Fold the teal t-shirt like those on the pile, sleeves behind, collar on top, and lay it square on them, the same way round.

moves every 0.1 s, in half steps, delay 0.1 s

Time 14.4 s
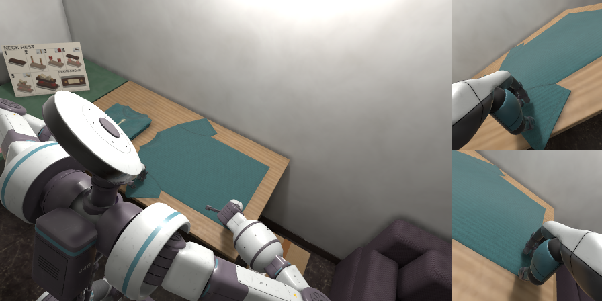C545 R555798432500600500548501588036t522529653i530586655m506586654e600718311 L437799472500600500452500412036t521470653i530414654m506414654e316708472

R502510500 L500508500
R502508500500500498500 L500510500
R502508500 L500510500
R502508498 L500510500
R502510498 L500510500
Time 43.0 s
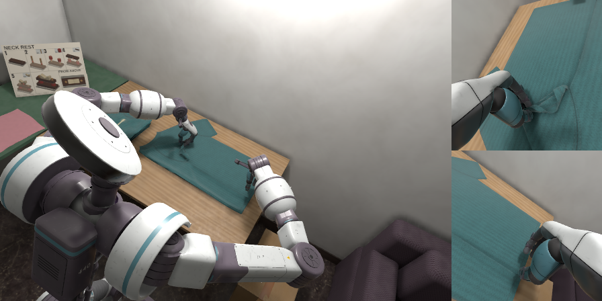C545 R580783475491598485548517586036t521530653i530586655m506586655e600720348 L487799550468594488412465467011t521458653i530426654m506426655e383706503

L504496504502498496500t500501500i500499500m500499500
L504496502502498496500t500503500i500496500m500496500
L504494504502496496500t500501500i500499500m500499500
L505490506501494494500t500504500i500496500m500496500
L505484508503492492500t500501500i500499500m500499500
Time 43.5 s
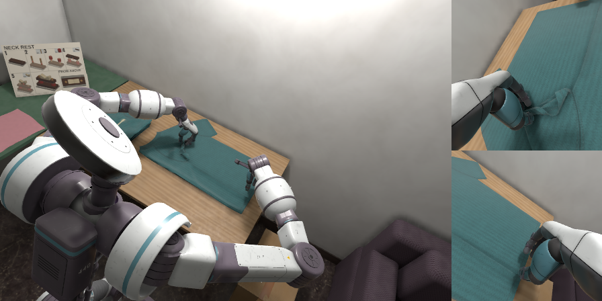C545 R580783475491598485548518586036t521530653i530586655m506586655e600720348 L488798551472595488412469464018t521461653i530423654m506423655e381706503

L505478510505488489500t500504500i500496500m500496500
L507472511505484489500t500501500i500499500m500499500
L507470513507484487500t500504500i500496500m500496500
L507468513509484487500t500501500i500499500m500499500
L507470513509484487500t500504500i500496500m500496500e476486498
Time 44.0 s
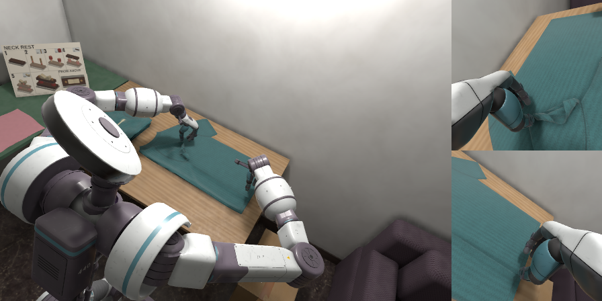C545 R580783475491598485548518586036t521530653i530586655m506586655e600720348 L491790554484598491415482451027t521466653i530418654m506418655e376704502

L507470511507484487500t501501500i500499500m500499500e480486500
L505476510505486489500t501504500i500496500m500496500
L505480508505488491500
L503488506
Lt500501500
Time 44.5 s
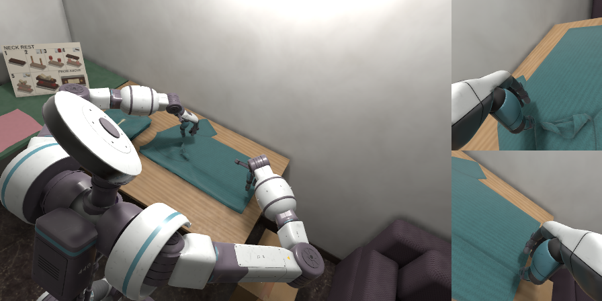C545 R580783475491598485548517586036t521530653i530586655m506586655e600720348 L493784557493600494420491441035t522470653i530414654m506414655e372702502

hold
hold
L482500480502506498500
L464500459504514498500
L451500447504518496500
L448502443502520496500e430492479
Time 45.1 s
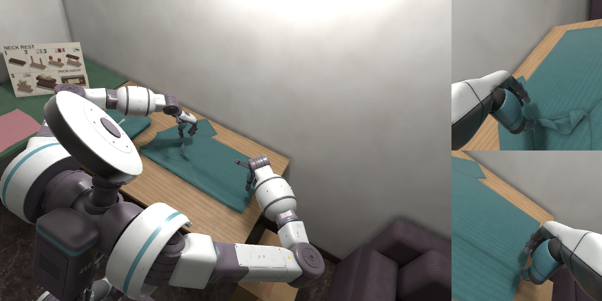C545 R580783475491598485548518586036t521530653i530586655m506586655e600720348 L488784552494600497416493446036t522470653i530414655m506413655e362702500

L446510443502520496500e431492477
L450514445502520496500e435498476
L453522448500518496500e441504476
L457526454500516496500e452506479
L464528463500514496500e462504482
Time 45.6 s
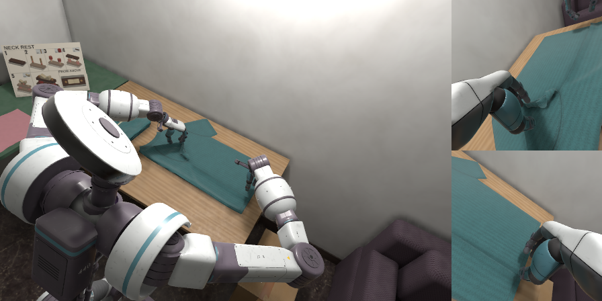C545 R580783475491598485548517586036t521530653i530586655m506586655e600720348 L474788536498600500407499462036t522470653i530414655m506413655e346701493

L471534469500512498500
L482530476500510498500
L486532483498508500500
L495528488498506500500
L501526494
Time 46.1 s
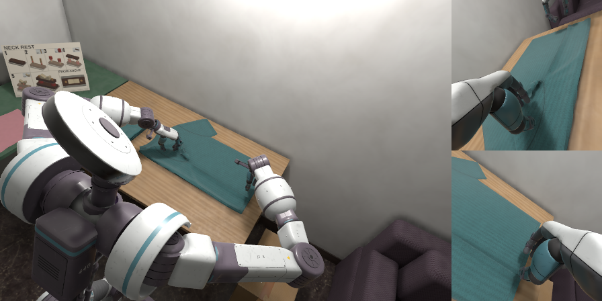C545 R580783475491598485548517586036t521530653i530586655m506586655e600720348 L468796531499600500405500470036t522470653i530414655m506413655e341704491

L508522497500502500500
L510516501
L512510503
L515508505
L525506508
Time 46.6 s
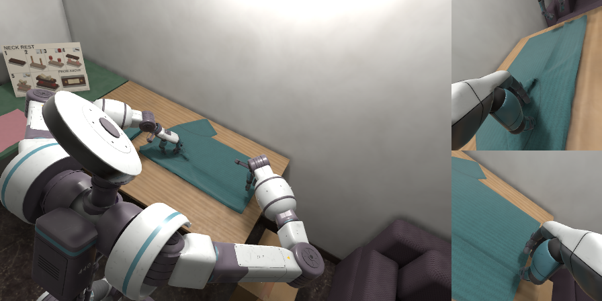C545 R580783475491598485548517586036t521530653i530586655m506586655e600720348 L471800530499600500404500472036t522470653i530414655m506413655e345706492

L535506509
L539504510
L539502512
L537500510e533500513
L537500510
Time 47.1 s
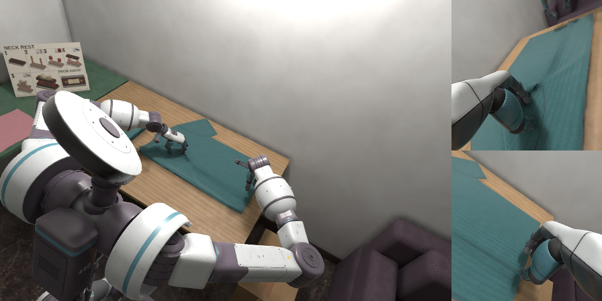C545 R580783475491598485548518586036t521530653i530586655m506586655e600720348 L480801533499600500404499472036t522470653i530414655m506413655e354708495

L537500510
L537502510
L537500512
L537498512
L537500510
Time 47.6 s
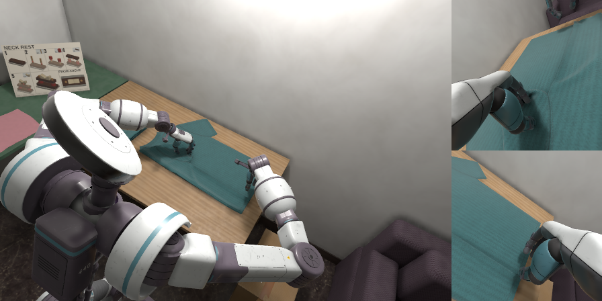C545 R580783475491598485548518586036t521530653i530586655m506586655e600720348 L490802536499600500404499471036t522470653i530414654m506413655e363710498

L537500510
L537500510
L537500510
L537500510e537500508
L537500510e537498508
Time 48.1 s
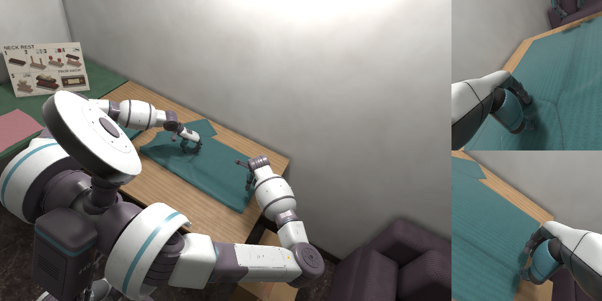C545 R580783475491598485548518586036t521530653i530586655m506586655e600720348 L500802539499600500404499472036t522470653i530414654m506413655e373711500

L537500510e537502506
L535500511e535504505
L531498511500498498500e530502503
L525494512500496498500
L522490516500490500500
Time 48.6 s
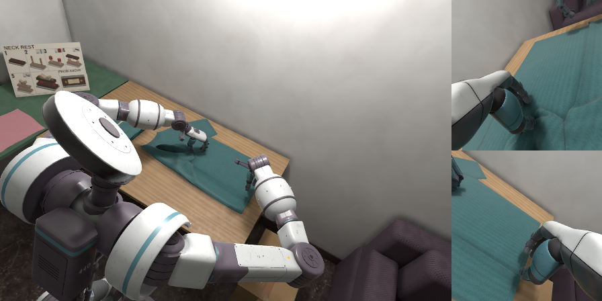C545 R580783475491598485548517586036t521530653i530586655m506586655e600720348 L509801542500600500404500471036t522470653i530414654m506413655e382711501

L520484522500486500500
L517476530502482500500
L514468537502478500500
L506462540500476500500
L498458542500474500500
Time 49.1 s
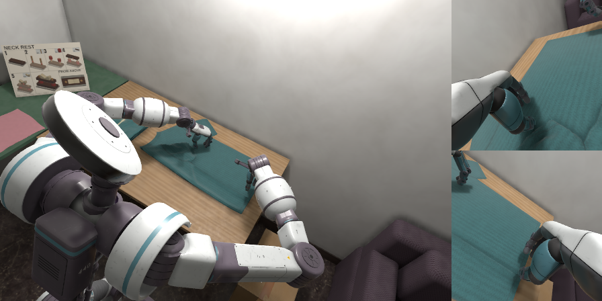C545 R580783475491598485548518586036t521530653i530586655m506586655e600720348 L514795549500600500410500456036t522470653i530414654m506413655e386709502

L494460541502474500500
L491464535502478500500
L494478521502486500500
L497492508e500490504
hold
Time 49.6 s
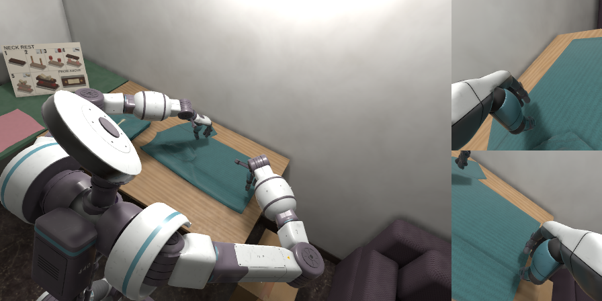C545 R580783475491598485548517586036t521530653i530586655m506586655e600720348 L513787557500600500420500440036t522470653i530414654m506413655e386706503

hold
L482496498500496500500
L459496494500490500500
L441496490500488500500
L435494488500486500500
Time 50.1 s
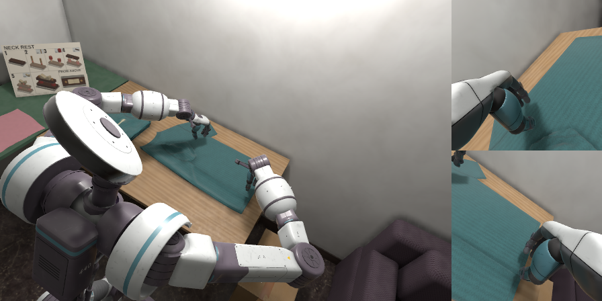C545 R580783475491598485548518586036t521530653i530586655m506586655e600720348 L507786557500600501422500437036t522470653i530414654m506413655e379705502

L431496489498484500500
L430500487498484500500e437490488
L428502485498484500500
L428500483500484500500
L428504483500484502500
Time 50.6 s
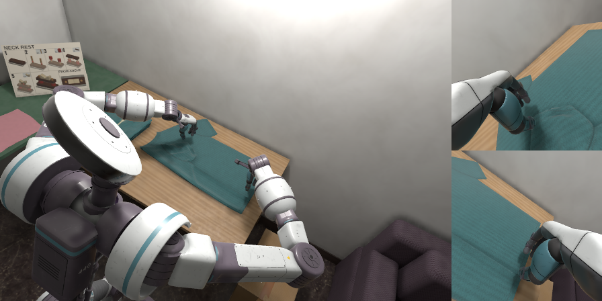C545 R580783475491598485548518586036t521530653i530586655m506586655e600720348 L486786553501600500434501425036t522470653i530414654m506413655e361704499

L430506483498484502500
L436508482498484500500
L440512484500486500500
L446512483500488500500e458496482
L450512485498488500500e464494483
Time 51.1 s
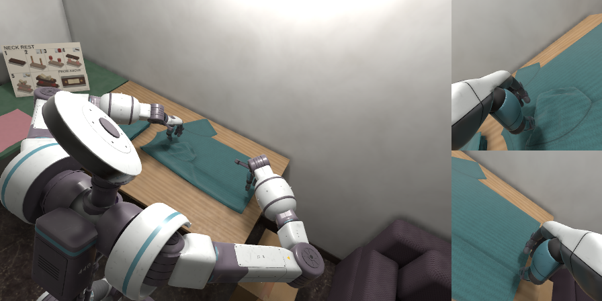C545 R580783475491598485548518586036t521530653i530586655m506586655e600720348 L471788549500600500444501417036t522470653i530414654m506413655e347704493

L458514484498490502500e470498485
L462516486500490502500e475502486
L471514487500492500500
L475510490500494500500
L487506493
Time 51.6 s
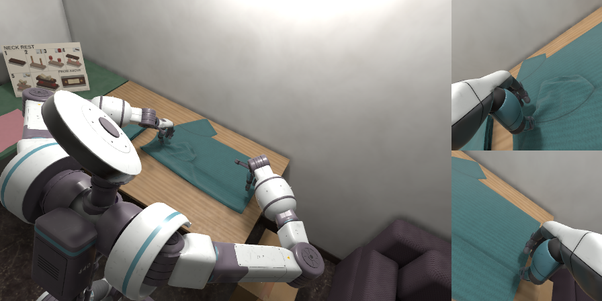C545 R580783475491598485548518586036t521530653i530586655m506586655e600720348 L461791545500600500451500413036t522470653i530414654m506413655e340704490

hold
hold
hold
L500506500
L500512500
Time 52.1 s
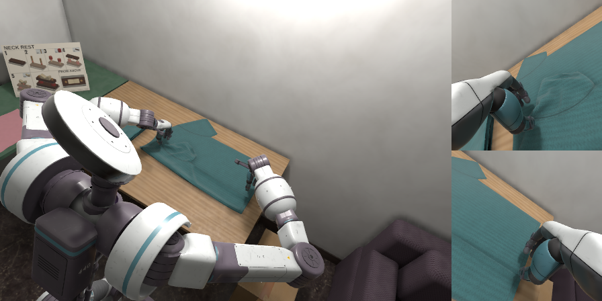C545 R580783475491598485548518586036t521530653i530586655m506586655e600720348 L460792544500600500452500412036t522470653i530414654m506413655e340704490

L502518500
L502520502
L502522502
L504522500
L504522498
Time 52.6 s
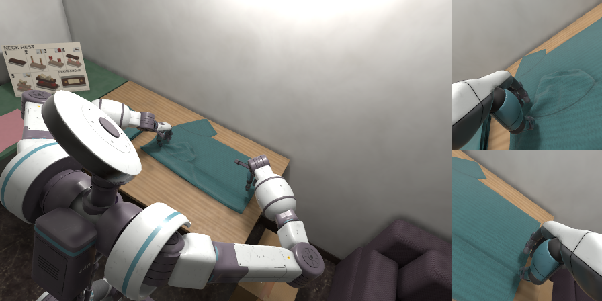C545 R580783475491598485548518586036t521530653i530586655m506586655e600720348 L460797545500600500452500412036t522470653i530414654m506413655e341707490

L502522500
L502518502
L502514502500498502500
L500508500
L500504498500500500500
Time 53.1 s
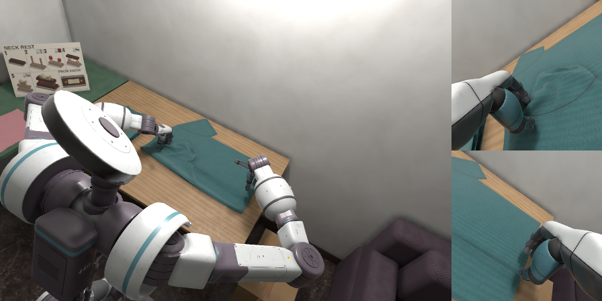C545 R580783475491598485548517586036t521530653i530586655m506586655e600720348 L460801545499600500452500412036t522470653i530414654m506413655e343709490

hold
Lt500497500i500501500m500502500
hold
Lt500491498i500505499m500503499
Lt501487497i500508498m500505498
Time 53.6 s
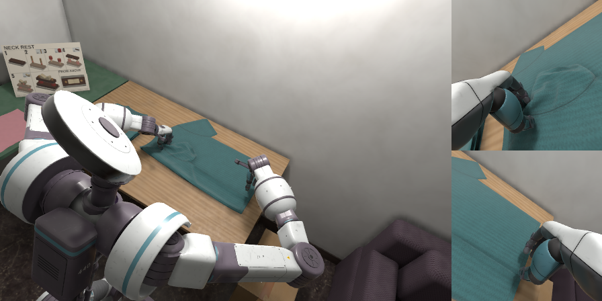C545 R580783475491598485548517586036t521530653i530586655m506586655e600720348 L460802544500600500452500412030t522466653i530416654m506416654e342709490

Lt501487496i500509498
L498500498t501485496i499510498m500506499
Lt501486496i499509498m500506499
L500500498t501487496i500509498m500506499
L500500498t501490497i500508498m500506499
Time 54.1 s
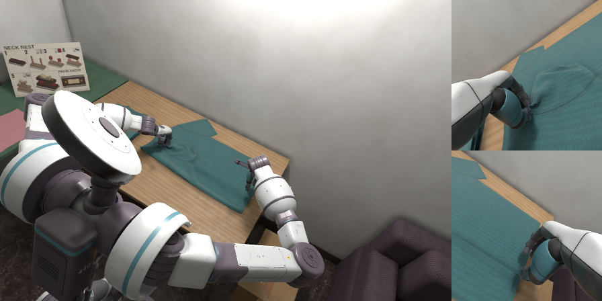C545 R580783475491598485548517586036t521530653i530586655m506586655e600720348 L460802544500600500452500412000t523447648i529428652m506425652e342709490

Lt501490497
L498500498t501489496i500510497m500504499
Lt501489496i500512496m500504499
L498500498i500511497m500503500
Lt501488496i499512496
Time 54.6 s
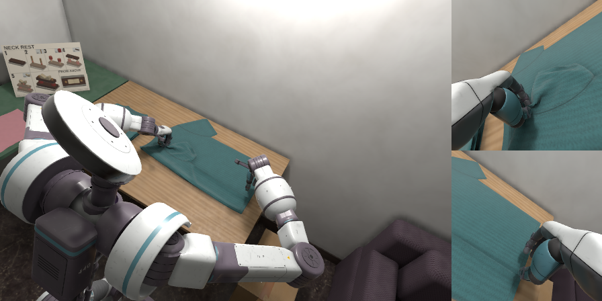C545 R580783475491598485548517586036t521530653i530586655m506586655e600720348 L460802544500600500452500412000t523446649i530428653m506431651e342709490

Lt501486495i499514495m500502500
L500500498t501485494i499515495m500503499
Lt502485494i500516495
Lm500503499
Lt502484493i500516494m500503499
Lt502483493i499517494
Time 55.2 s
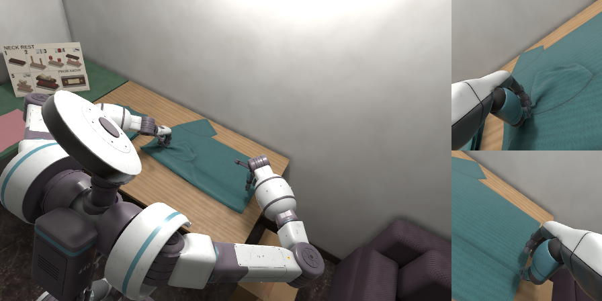C545 R580783475491598485548518586036t521530653i530586655m506586655e600720348 L460802543500600500452500412000t522446650i529428654m506434652e342709489

Lm501503500
hold
Lt502482492i500517493m500503499
Lt502481492i500518493
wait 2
L498494498m501503498
L494490497e494488501
L491486495500498500500
L491484493
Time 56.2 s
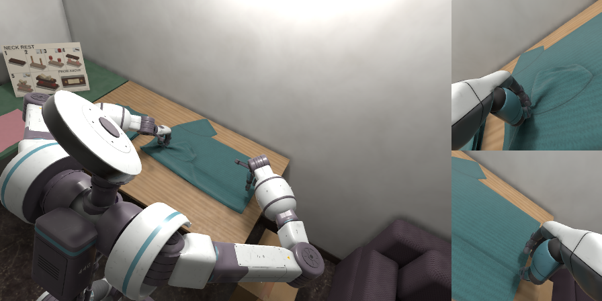C545 R580783475491598485548518586036t521530653i530586655m506586655e600720348 L459800543500600500452500412000t522446650i529428654m506434652e340708489

L491482493500498500500
L487482493
L485484489498496500500
L485484487
L483488486500496500500
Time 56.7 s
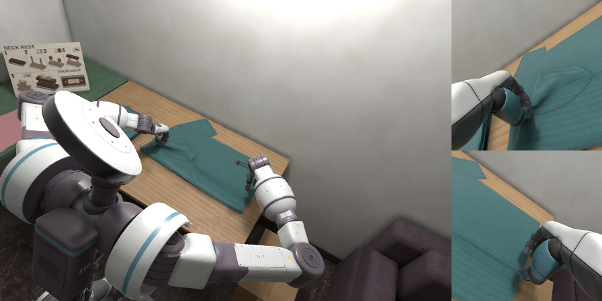C545 R580783475491598485548518586036t521530653i530586655m506586655e600720348 L456796540500600500455500411000t522446650i529428654m506434652e336706488

L481488486500496500500
L478490484500496500500
L478490482500496500500
L478494482500496500500
L478496482500496500500
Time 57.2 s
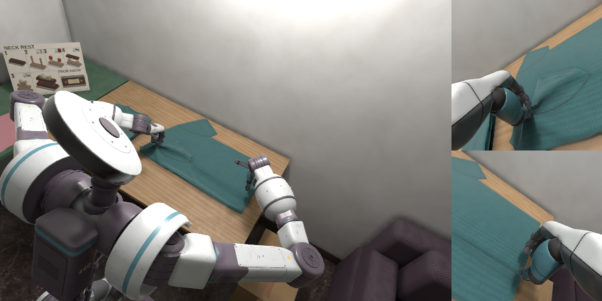C545 R580783475491598485548518586036t521530653i530586655m506586655e600720348 L450793536500600500458500409000t522446650i529428654m506434652e330704484

L480498482498496500500
L480498484
L481498486500498500500e485490491
L485500487500498500500
L491500493500498500500
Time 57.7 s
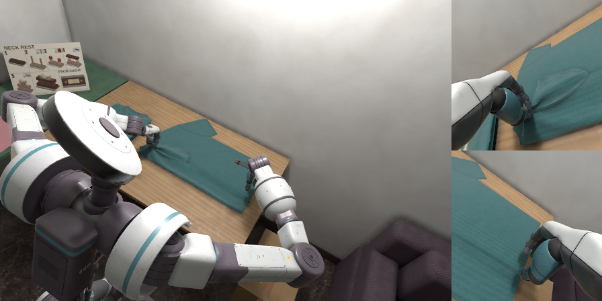C545 R580783475491598485548518586036t521530653i530586655m506586655e600721348 L445792532500600500461500408000t522446650i529428654m506434652e326703482

Lm500503499
hold
hold
hold
hold
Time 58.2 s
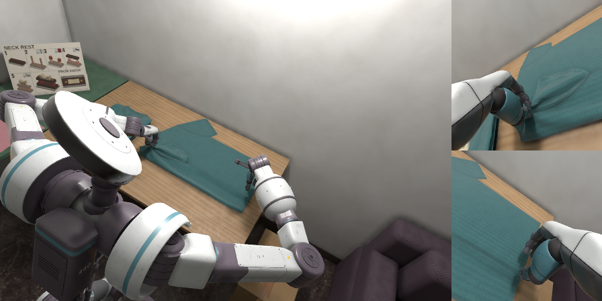C545 R580783475491598485548518586036t521530653i530586655m506586655e600720348 L444792531500600500461500408000t522446650i529428654m506435652e326703481

hold
L500506502
L502512504
L503516506
L503516506
L505518506
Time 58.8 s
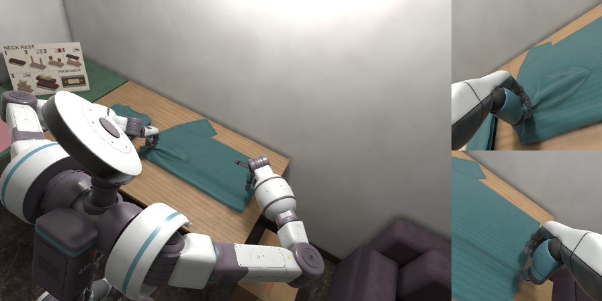C545 R580783475491598485548518586036t521530653i530586655m506586655e600720348 L445795532500600500461500408000t522446650i529428654m506435652e327704482

L505520506
L505520508
L503518508
L503514508
L503512506
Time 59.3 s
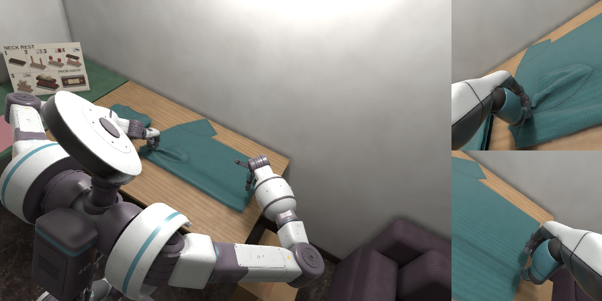C545 R580783475491598485548518586036t521530653i530586655m506586655e600720348 L446800534500600500461500408000t522446650i529428654m506435652e329706483

L503506506t501488496i500514495m500501500
L502502504t500501500i500506498m500496501
L502500504t499511502i500499500m500491502
L503500506t499511503m500493502
L505500506t499513503i500494501m500493502
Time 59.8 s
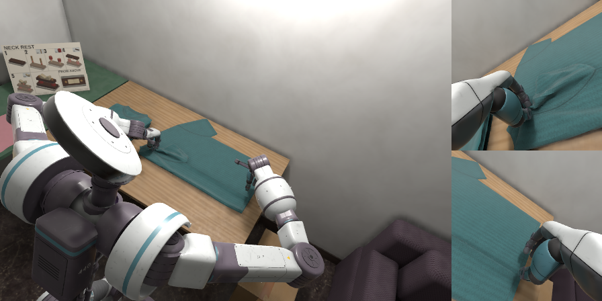C545 R580783475491598485548517586036t521530653i530586655m506586655e600720348 L446801536500600500461500408006t522454652i529428654m506427654e330707483

L505500506t500505501i500497501m500497501
L503500506t500505500i500495500m500495500
L503498506t500499500i501500500m499500500
L503498506t500503500i500497500m500497500
L503500506t500501500i500499500m500499500
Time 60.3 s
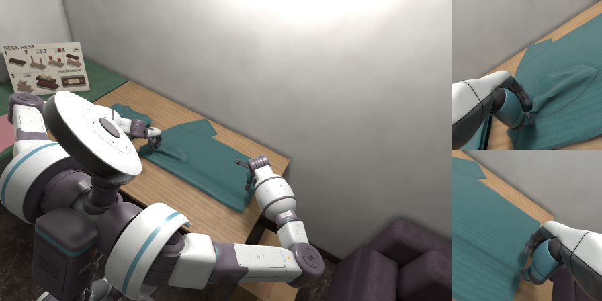C545 R580783475491598485548517586036t521530653i530586655m506586655e600720348 L447801537500600500461500408017t521461654i530423655m506423655e331707484

L503500506t500505500i500495500m500495500
L503498506t500501500i500499500m500499500
L502486504t500503500i500497500m500497500e502488504
L502474504t500501500i500499500m500499500
L505462506t500504500i500496500m500496500
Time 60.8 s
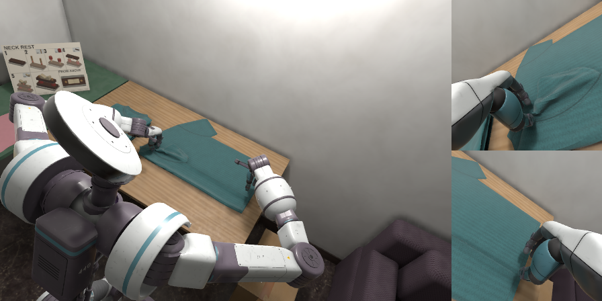C545 R580783475491598485548517586036t521530653i530586655m506586655e600720348 L448798539500600500461500408026t521465653i530419655m506419655e332705485

L507460505500502502500t500501500i500499500m500499500
L509456509t500504500i500497500m500497500
L511460513500502500500t500505500i500495500m500495500
L514468515500504500500
L513474513500504500500
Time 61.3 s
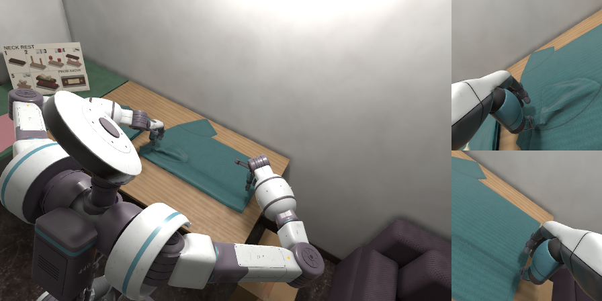C545 R580783475491598485548518586036t521530653i530586655m506586655e600720348 L451787542500600500459500409038t521471654i530413655m506412655e332702486

L507484507
hold
hold
B501500500
B509500500
B524500500
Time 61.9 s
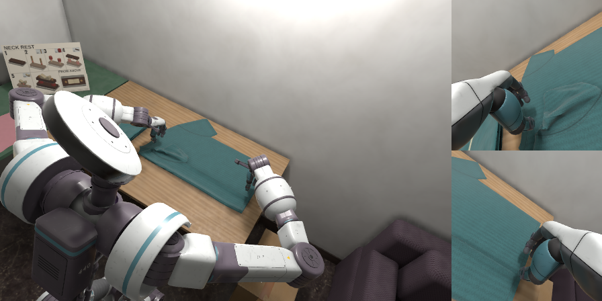C545 R580782476492599485548517586036t521530653i530586655m506586655e601720349 L452785543500600500459500409039t521472654i530412655m506412655e333702487

B540500500
B549500500
B550500500
B542500500
B527500500
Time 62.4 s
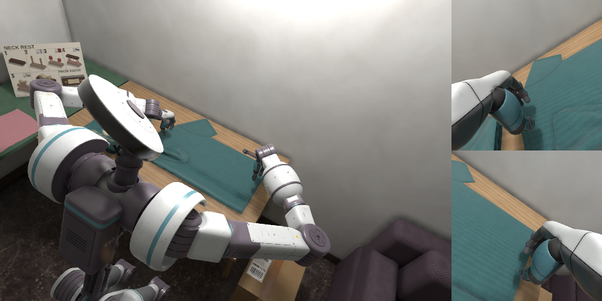C545 R593784497491598484548518586036t521530653i530586655m506586655e612720369 L464787564499600500459499409039t521472654i530412655m506412655e344702507

hold
hold
hold
hold
hold
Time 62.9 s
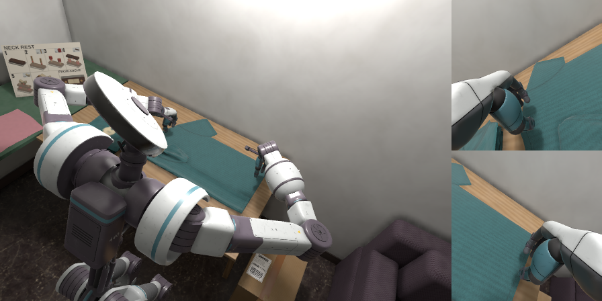C545 R593782497492599485548517586036t521530653i530586655m506586655e613720371 L464785564500600500459500409039t521472654i530412655m506412655e345702509

hold
hold
hold
hold
hold
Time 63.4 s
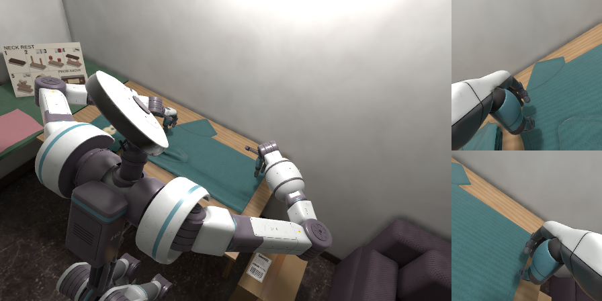C545 R593783498491598485548517586036t521530653i530586655m506586655e613720371 L464785565500600500459500409039t521472654i530412655m506412655e346702509

R505502510502500500500 L511500513500492500500t501499500i500502500m500502500
R510502519 L525500526500484500500
R515504525504500498500 L533498533500478500500
R515504527 L538498538500476500500t500499500
R515504529504500498500 L540498540500474500500
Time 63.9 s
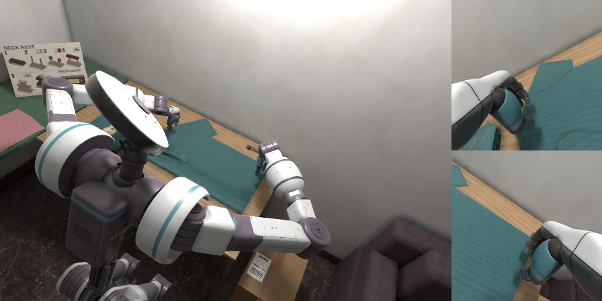C545 R596783503492599487548515586036t521530653i530586655m506586655e612721374 L471785572500600500472500404036t522471653i530414655m506414655e354705514

R515504531506500497500 L540500542500472500500e567510530
R517506530506500495500 L543502544500472500500e571508529
R517506532506500495500 L545500548502472502500
R517508532506500497500 L545504548502470502500
R517510530506498497500 L545504548502470500500
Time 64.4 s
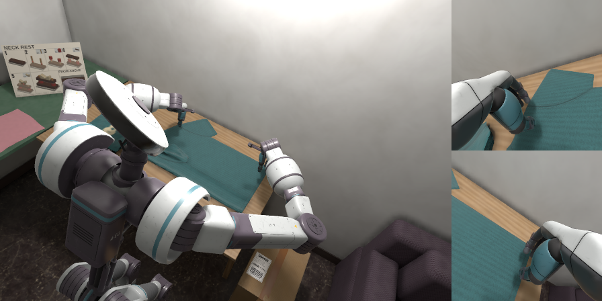C545 R601785512495599491548510587036t521530653i530586655m506586655e611723380 L483786585500600499501499400036t522470653i530414655m506414655e373708521

R517510530506498497500 L545506546500472500500
R515510529506500497500 L545508546500474500500e582508518
R515512527506500495500 L543510544502474502500
R515514527506500495500e495502515 L541508544502476502500
R513514525506500497500 L538512540502478500500
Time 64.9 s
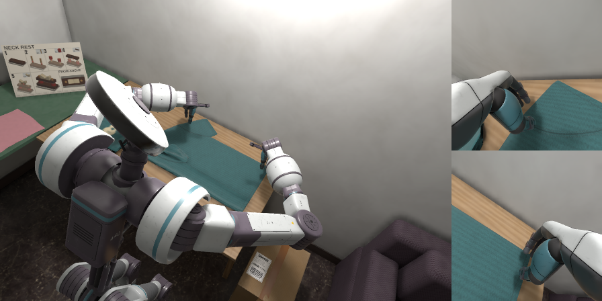C545 R605788520498600496548505588036t521530653i530586655m506586655e609725384 L495788597500600499525499403036t522470653i530414655m506414655e395711524

R512514523 L536512539502478500500
R510516519504500498500 L534516535502480502500
R510514517504500498500 L532516535502484502500
R510516515504500498500 L529516531502486500500
R507516513 L525516528502486500500
